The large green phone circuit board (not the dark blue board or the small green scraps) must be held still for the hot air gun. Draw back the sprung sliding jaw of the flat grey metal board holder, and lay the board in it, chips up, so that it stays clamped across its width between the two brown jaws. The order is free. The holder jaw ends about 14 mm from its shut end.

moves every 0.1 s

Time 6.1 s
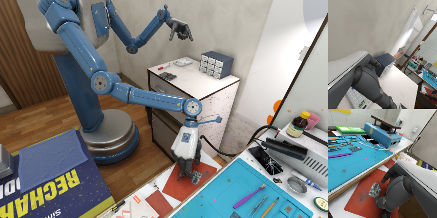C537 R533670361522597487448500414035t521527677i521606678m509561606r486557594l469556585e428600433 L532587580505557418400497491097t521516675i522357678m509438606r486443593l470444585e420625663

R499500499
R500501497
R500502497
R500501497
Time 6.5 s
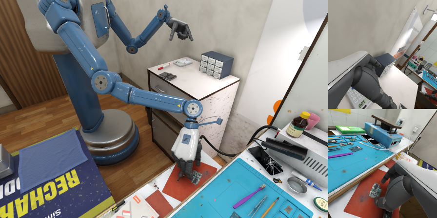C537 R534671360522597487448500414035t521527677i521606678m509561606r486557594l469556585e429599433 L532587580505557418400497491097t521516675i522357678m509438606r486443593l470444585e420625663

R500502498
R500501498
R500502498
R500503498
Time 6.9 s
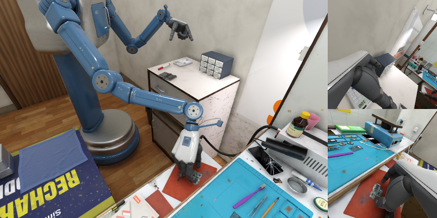C537 R534672358522597487448500414035t521527677i521606678m509561606r486557594l469556585e431598433 L532587580505557418400497491097t521516675i522357678m509438606r486443593l470444585e420625663

R499503499
R498504500
R499503500
R500503501
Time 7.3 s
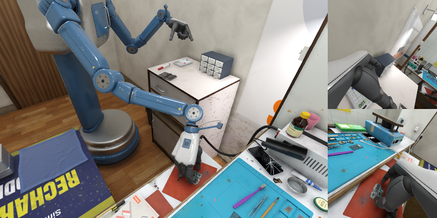C537 R534675357522597487448500414035t521527677i521606678m509561606r486557594l469556585e432597434 L532587580505557418400497491097t521516675i522357678m509438606r486443593l470444585e420625663

R499503501
R499503501
R499502501
R499502501
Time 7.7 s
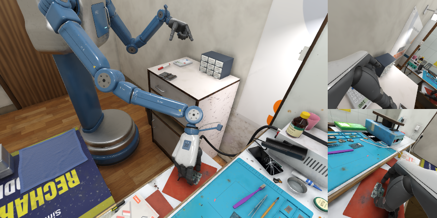C537 R534677357522597487448500414035t521527677i521606678m509561606r486557594l469556585e433596435 L532587580505557418400497491097t521516675i522357678m509438606r486443593l470444585e420625663

R499503501
R499498501
hold
hold
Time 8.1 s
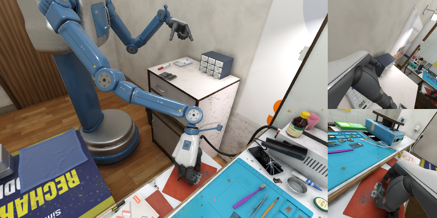C537 R534677357522597487448500414035t521527677i521606678m509561606r486557594l469556585e433596435 L532587580505557418400497491097t521516675i522357678m509438606r486443593l470444585e420625663

R498498501
hold
hold
Rt500501500i500498499
R499498501t500505500i500495500
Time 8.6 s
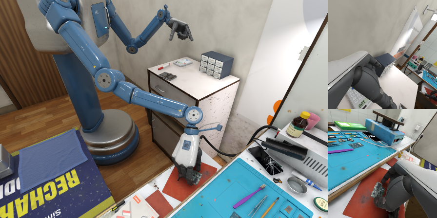C537 R534677357522597487448500414035t521527677i521605678m509561606r486557594l469556585e433597435 L532587580505557418400497491097t521516675i522357678m509438606r486443593l470444585e420625663

R500499501t500508500i500492500
Rt500511500i500489500
R500500500t500508500i500492500
Rt500504499i500495499m500500499r500500499l501500499
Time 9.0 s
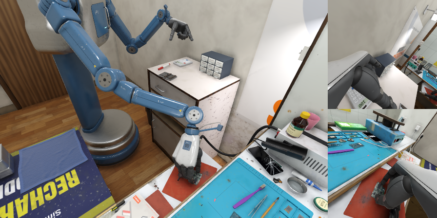C537 R535677357522597487448500414022t521536677i521597679m509561606r486557594l469556585e434596435 L532587580505557418400497491097t521516675i522357678m509438606r486443593l470444585e420625663

Rt501507498i501492498m500500496r500500496l501500496
R498500501t501509498i501490498m500499495
Rm500500495r500500496l501501496
Rm500500495r500500496l501501496
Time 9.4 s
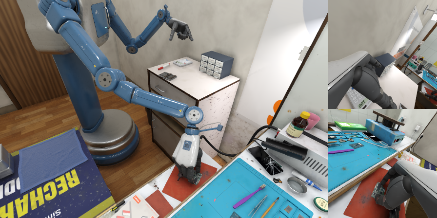C537 R535677357522597487448500414022t521535677i521596678m509561600r486557589l470556580e434596435 L532587580505557418400497491097t521516675i522357678m509438606r486443593l470444585e420625663

Rm500500495r500500496
Rm500500496r500501496l500501497
Rm500500496r500501496l500501497
R498499501m500500496r500501496l500501497 Lt500498501i499500500
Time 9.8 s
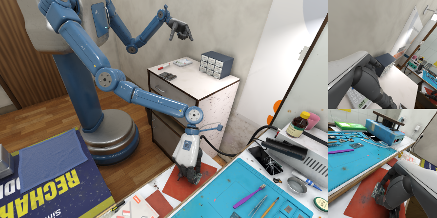C537 R535677357522597487448500414022t521535677i521596678m509561594r486558584l470558576e434596435 L532587580505557418400497491097t521516675i522357678m509438606r486443593l470444585e420625663

R496492503m500500496r500501496l500501497 Lt500495501i499503500
R494484505499499500500 Lt500492501i500507500
R492472508498497498500t501508498i501492498m500501497r499502498l500501498 Lt500490501i500509500
R489464513497495497500t501509498i501491498m500502498r499502498l500501498 Lt500489501i500509500
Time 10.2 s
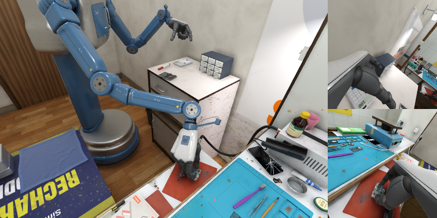C537 R533670360524596485451499413023t521535677i521596678m509562590r486559581l469559573e427600433 L532587580505557418400497491084t521507677i521366678m509438606r486443593l470444585e420625663

R487461518496493497500 Li500510500
R487461523494491496500m500502499r500502499 Lt500496499i500510500
R486462526493489495500e459516487 Lt500498498i500510500
R485463529491487494500e456513486 Lt500495499i500510500
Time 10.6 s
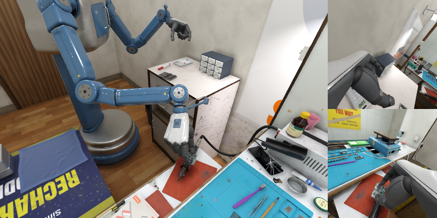C537 R528653369532592479463492408024t521535677i521596678m509564589r486561580l469559572e409609428 L532587580505557418400497491070t522499677i521379678m509438606r486443593l470444585e420625663

R485464531489486494500e456510486 Lt500491500i500511500
R486467533489485494500 Lt500490500i500510500
R487470533488485495500 Lt500489500i500504500
R488473533488485495500 Lt500489500i500503500
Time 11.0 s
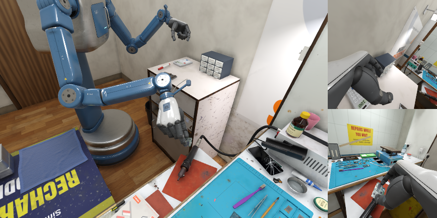C537 R523640382544585472481478404024t521535677i521596678m509564589r486561580l469559572e391612422 L532587580505557418400497491052t522487677i521389678m509438606r486443593l470444585e420625663

R489474533488485496500 Lt500489500
R491475535488485497500e473494486 Lt500498500i500506499
R493476536488484498500e477491485 Lt500488499i501516498m500500496r500499497l501500497
R495477536488484498500e481491486 Lt500499500i500499500m501500500r500500501l501500500
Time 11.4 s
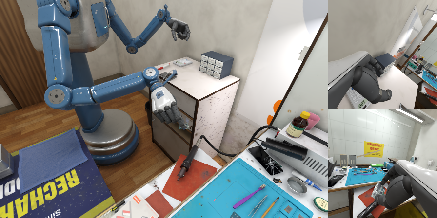C537 R520630396554578468501461408024t521535677i521596678m509564589r486561580l469559572e379610416 L532587580505557418400497491037t522476676i522399677m509438603r486443592l470444583e420625663

R496478536489484499500e484491487 Lt500498500i500497501m500500501r500500501
R497479537489484500500e488490487 Lt500502500i499491501
R499480537489483501500e491488487 L498499500
R501482538489483502500e494488488 L496498498502500497500
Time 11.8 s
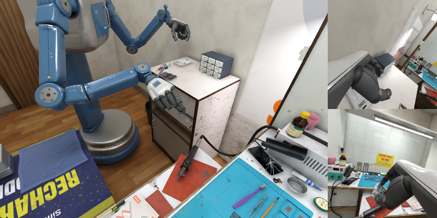C537 R520621411560573468522447418024t521535677i521596678m509564589r486561580l469559572e373606411 L532587580505557418400497491041t522477676i521390678m509438605r486443594l470444585e420625663

R502483538490483502500e497487488 L494497494505499494500
R503484538490483502500e499487488 L491496490508499491500
R504485538490482503500 L488496486509499489500
R505486538491482503500 L487496485510500489500
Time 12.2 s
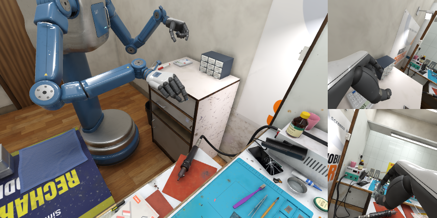C537 R522616427564572472543437435024t521535677i521596678m509564589r486561580l469559572e372601406 L529586575515565426401512491041t522477676i521390678m509438606r486443594l470444585e419626663

R506486538491482503500 L486497485510500489500
R506487538491482504500e508485489 L486497485511500489500
R506488537491482505500e510483488 L486498484511501489500
R506489536492482506500e511483489 L487498484511502489500
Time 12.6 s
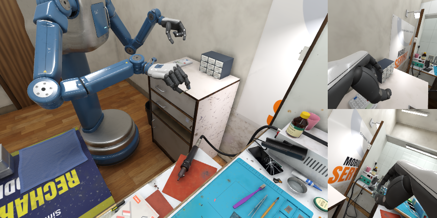C537 R525611442565573478560433457024t521535677i521596678m509564589r486561580l469559572e375596402 L524586569526574438404529495041t522477676i521390678m509438606r486443594l470444585e418627662

R505491536493482507500e513484490 L487500484511502490500
R505491535493482508500e515483490 L486502483511503490500
R505492535494483508500e517483491 L485503482511504491500
R505493533495483509500 L485505482511505492500
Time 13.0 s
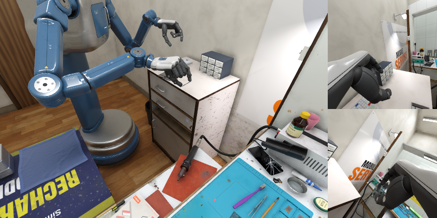C537 R527609457560579485576438480024t521535677i521596678m509564589r486561580l469559572e381589398 L519587562534579450410542505042t522477676i521390678m509438606r486443594l470444585e418627661

R504495532495483510500 L485507481512506493500
R504495531496483510500 L485510481512508495500
R504496530497483511500 L485513481510510497500
R504497529497483512500 L487517483508512501500
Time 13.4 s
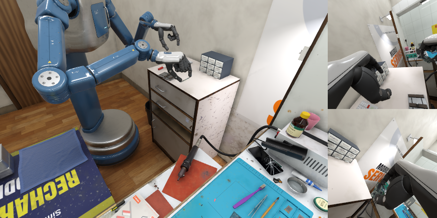C537 R529609470549587492587451502024t521535677i521596678m509564589r486561580l469559572e390582396 L513593554535585460414546523042t522477676i521390678m509438606r486443594l470444585e421626661

R504498527498483512500 L489520485506514504500
R503499527499484512500 L491522487504514507500
R503500525500484513500 L492523488502514509500
R503501525501484513500 L492524488501514510500
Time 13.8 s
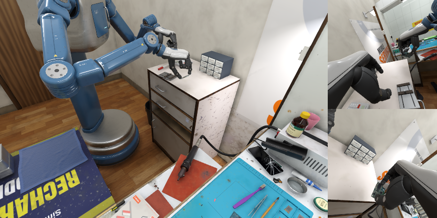C537 R530610480534594499592467524024t521535677i521596678m509564589r486561580l469559572e400575396 L509603547518590460417536543042t522477676i521390678m509438606r486443594l470444585e425622665

R504502524502485513500 L493525488501513510500
R503503524502485513500 L493526487500512510500
R502503523503485513500 L493527487499512511500
R502503523504485513500 L493527487499511512500
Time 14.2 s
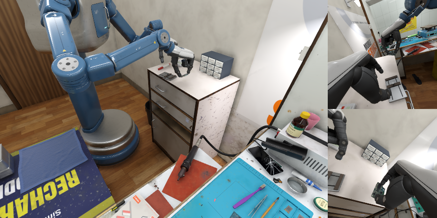C537 R530613491514599507589484543024t521535677i521596678m509564589r486561580l469559572e411571399 L505615541497592460422523558042t522477676i521390678m509438606r486443594l470444585e429619667

R502504524505485513500 L494527488499509512500
R501506525505485512500 L495523490499507511500
R500507525505485511500 L496518492499505509500
R498509527506485511500 L497512495499503506500
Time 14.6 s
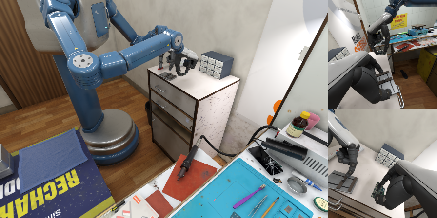C537 R530616501494599515579496561024t521535677i521596678m509564589r486561580l469559572e422570405 L502625537480590461425512565042t522477676i521390678m509438606r486443594l470444585e432619664

R495511529507486511500 L498507498500502504500
R491515532507487511500e522511523 L499502500
R488518531507489509500e518512522
R488516524504493505500
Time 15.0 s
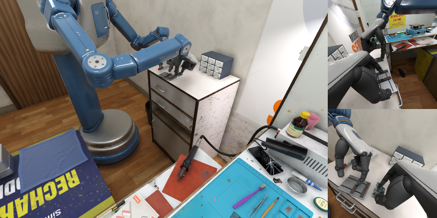C537 R525624514477595522567500574024t521535677i521596678m509564589r486561580l469559572e431574414 L502626536477589461426510566042t522477676i521390678m509438606r486443594l470444585e433619664

R489511514502497502500
R493504506 L498499500
R497501502t501506499i501494499
Rt501504499i501496499m500499502r500499501l501499502
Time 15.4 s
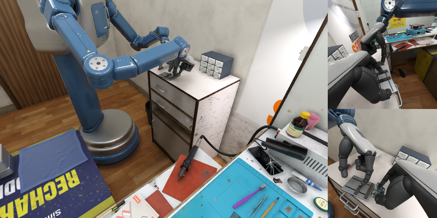C537 R523626517476594522566500575024t521535677i521596678m509564589r486561580l469559572e431576415 L502626536478589461426510566042t522477676i521390678m509438606r486443594l470444585e433619664

Rm500499504r500499503l501499503
Rt500504499m500499505r500498504l501499504
Rm500499504l501499503
L499498501
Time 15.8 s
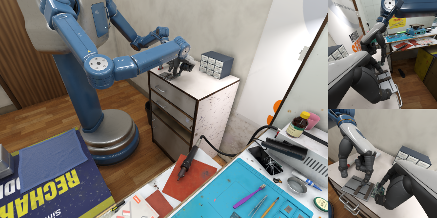C537 R523626517475594522566500575023t522535676i522596678m509563594r486559584l470558576e431576415 L502626536477589461426510566042t522477676i521390678m509438606r486443594l470444585e433619664

Rt500505499 L498498501
Rt500506499i500494499m500500499r499500499l500500499
Rt500507499m500501498r499501498l500501498
Rt501508499i501492498m500501497r500501497
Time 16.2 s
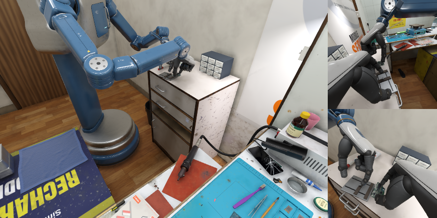C537 R523626517476594522566500575023t521535676i521596678m509563593r485560583l469558575e431576415 L502626537478589461426510566042t522477676i521390678m509438606r486443594l470444585e433619664

Rt500504500i500496499r500501498 Li500501500
Rm500500501r500500501l501500501 L500500500i500500499
Rt500504499l501499502 L500502500i500499500
Rm500499503r500499502 L500504500i500499500
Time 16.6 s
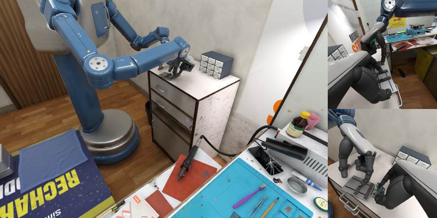C537 R523626517476594522566500575023t521535677i521596678m509563593r486560583l469558576e431576415 L502627536477589461426510566042t522477676i521390678m509438606r486443594l470444585e433619664

L500504500
L500504500
L500504500
L500505500
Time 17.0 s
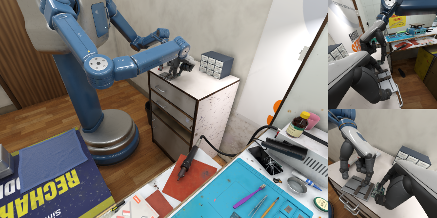C537 R523626517476594522566500575023t521535677i521596678m509562594r486559584l469558576e431576415 L502629536477589461426510566042t522477676i521389678m509438606r486443594l470444585e432619663

L499505501
L499505501
L499504501
L499503500
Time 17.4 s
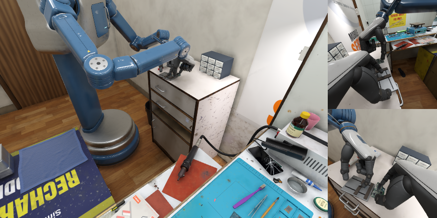C537 R523626517476594522566500575023t521535677i521596678m509562594r486559584l469558576e431576415 L502631536477589461426510566042t522477676i521389678m509438606r486443594l470444585e431620664

L499503500
L499504500
L499504501
L499504501
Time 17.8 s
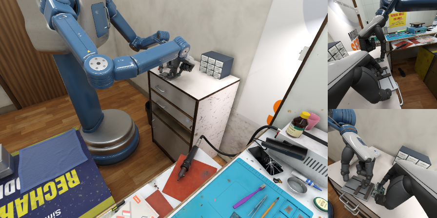C537 R523626517476594522566500575023t521535677i521596678m509562594r486559584l469558576e431576415 L502633536477589461426510566042t522477676i521389678m509438606r486443594l470444585e430620664

L499504501
L499504500
L499504500
L499499501t499501500
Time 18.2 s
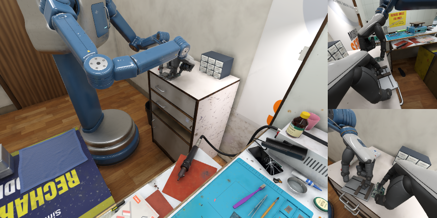C537 R523626517476594522566500575023t521535677i521596678m509562594r486559584l469558576e431576415 L502634536477589461426510566042t523477676i521389678m509438606r486443594l470444585e430620664

hold
Lt498500500
L499499500
hold
hold
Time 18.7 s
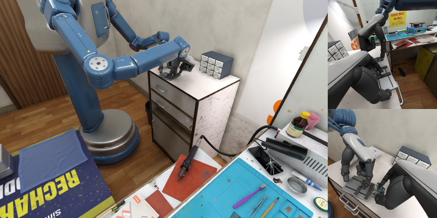C537 R523626517476594522566500575023t521535677i521596678m509562594r486559584l469558576e431576415 L502634536477589461426510566043t521477676i521389678m509438606r486443594l470444585e430620664

R498499501 L497499500499500499500i500502500
R498500501 L496499501i500506500
R497501502 L496499502499500499500i500509500
R497501502 L497498502498500498500t500498500i500501500
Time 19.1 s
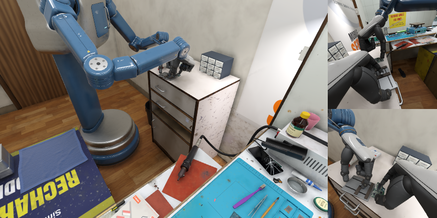C537 R522626517476594522566500575023t521535677i521596678m509562594r486559584l469558576e431576415 L502634536479589460426512566041t521478676i521393678m509438605r486443594l470444585e429621664

R497501503 L497499502t501490499i501507499m500500498r500500498l500500498
R497501502 L496499503499500499500t502481497i502514497m500501495r500500496l500500496
R497502502 L497499503499500499500t501477497i502522496r500500496l501500496
R497502502 L497499502498500498500t501481497i502519496m500500495r500500496l501499496
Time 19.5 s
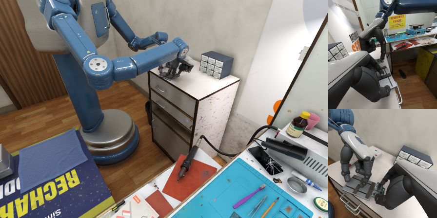C537 R522627518476594522566500575023t521535677i521596678m509562594r486559584l469558576e430577415 L501634537480589459426514566024t523466675i522401677m509439601r486443590l470444581e427621666

R497501503 L497500502t500482497i502518496m500500495r500500496l501499496
R497501503 L497500502498500498500t500483497i502517497m500500496r500499496
R497501502 L497499502m500500496r500499496l500499497
R497502502 L497499502498500498500m500500496r500499496l500499497
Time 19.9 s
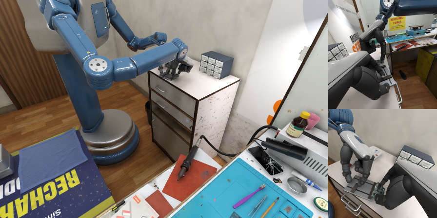C537 R521628519476594522566500575023t521535677i521596678m509562594r486559584l469558576e430578415 L500634538482589457426516565013t524458675i523409676m509439595r486443585l470443577e425621667

R497502502 L497498502498500498500m500500496r500499496l500499497
R496501502 L497498502498500498500i501510497m500499496r499499497l500499497
R497500501 L497499502498500498500t500484496i501515496r499499497
R498500501 L497499502i501516496m500498498r499498498l500499498
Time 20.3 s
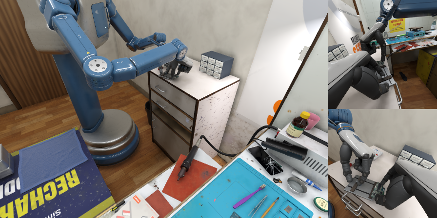C537 R520629519476594522566500575023t521535677i521596678m509562594r486559584l469558576e430578415 L499634538484588456427519565010t523456675i523412676m509438590r486442581l469441573e422622669

L497499502499500499500t500484496m500498498
Lt500484496i502515496r500498499l500499499
Lt501484496i503516495r500498499
Lt501484496i503517495
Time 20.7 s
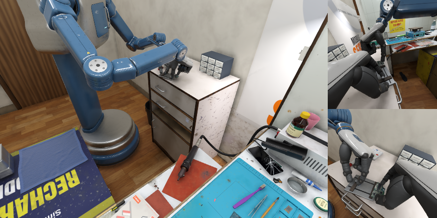C537 R520629519476594522566500575023t521535677i521596678m509562594r486559584l469558576e430578415 L499634539484588455427520565008t523454675i523413677m509436588r486439579l469440572e422622669

R498499501 Lt501483496i503518495
R496500504500499500500 L499499500
R493502508500498500500 Lt500482494i502518494
R489504513500497500500 Lt500481494i502519494
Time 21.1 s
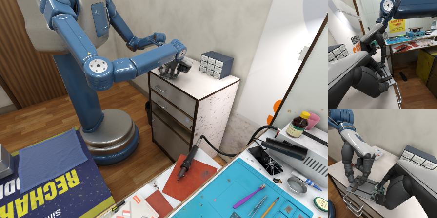C537 R518630521475594522565500576023t521535677i521596678m509562594r486559584l469558576e430579416 L499634539484588455427519565008t523454676i522414677m509436588r486439579l468440572e422622669

R486504515500496500500
R484503515
R485501513
R487500511
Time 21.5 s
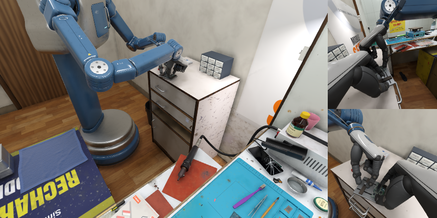C537 R512632527474594521562500578023t521535676i521596678m509562594r486559584l469558576e429581417 L499634539483588455427519565008t523454676i522413677m509436588r486439579l468440572e422621669

R490500508t500505499i501495499
R492501506t500504499i501496499
R494503504
R496504502r500500501
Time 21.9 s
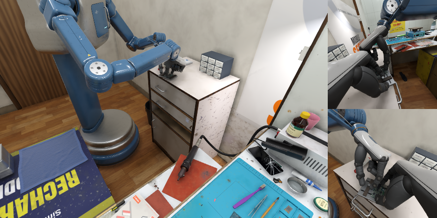C537 R509633529474594521563500578023t521535676i522596678m509562595r486559584l469558576e428582416 L499634539484588455427519565008t523454676i522413677m509436588r486439579l468440572e422621669

R498504501t500505499i500495499
R499502501t500506499m500501499r500501499
R499502501t501507499i501493499m500501498r500501498l500501498
Rt500508499i501492499m500501497r499501497
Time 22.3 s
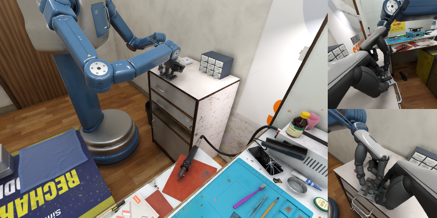C537 R509634529474594521562500578023t522535676i521596678m509563593r486560583l469558575e428582417 L499634539483588456427519565008t523454676i522413678m509436588r486439579l468440572e422621669

Rt500509498i501491498m500501497r499501497l500501497
Rm500501497r499501497
hold
R499499500
hold
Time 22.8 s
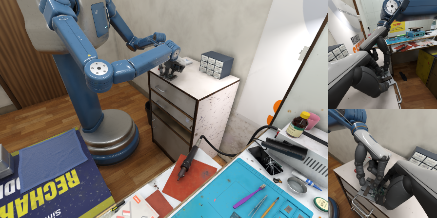C537 R509634529474594521562500578024t522535676i521596678m509564590r485560580l469559573e428582417 L499634539483588456427519565008t523454676i522413678m509436588r486439579l468440572e422621669

hold
hold
hold
Rt500509499i501492498 L500499499t500487496i502513496
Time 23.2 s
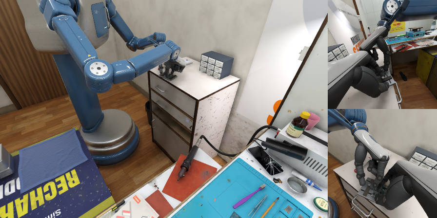C537 R509634529474594521562500578024t522535676i521596678m509564590r485560580l469559573e428582417 L499634539483588456427519565008t523454676i522413678m509436588r486439579l468440572e422621669

Rt500504499i501497499m500499504r500499502l501499502 L501499498500500500500t500497499i500503499
Rt500497500i500505500m499499508r501497509l501498508 L502499498t500501500i500499500
Rt500493500i500509500m499497512r501498508l501497510 L502499498500500500500
R500496500t500492500i500510500m500499506r500499505 L501499498t500499500i500501500
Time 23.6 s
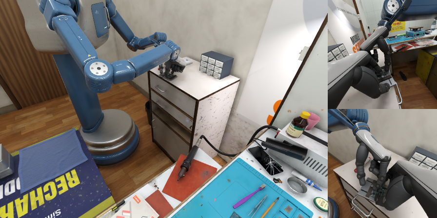C537 R509634529474594521562500578029t522531676i522602678m509562600r486558588l469556581e428582417 L500633538482588456426518565016t523458677i521406679m509436589r486439579l468440572e424621668

R501492498t500493500i500505500m500500503r500500503l501498504 L500499498501500500500t500498499
R506484494t500497500m500500503r500500503l501500502 L500499498501500501500t500500499i501503498
R511478489500500499500t500500501m500500505r500500503 L501499498t499504499i501499498m500502506r500502505l501502504
R514474484499502496500r500500503 L501499498501500500500t498508499i501495498m500501506
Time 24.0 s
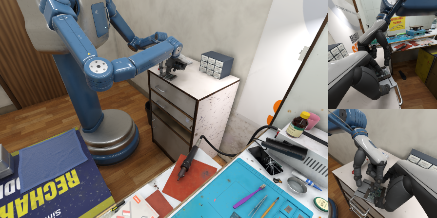C537 R513627526476595521563499578035t521527677i522606678m509562604r486558591l470555584e429580416 L501633537481588458426516566023t523464676i521402678m509437592r486440582l469442574e426621667

R513474481498503493500t500501500 L501498499501500500500t498512500i501492499m500503511r500503510l501503508
R508477482498505490500m500500501r500499502 L501498499501500501500t497512500i500491500m500501510l500501504
R503481485498505487500 L500497499t499507500i500495500m500500509r500500505
R499484487498506486500 L499490499t500500501i500499500m500499505r500500503l501500502
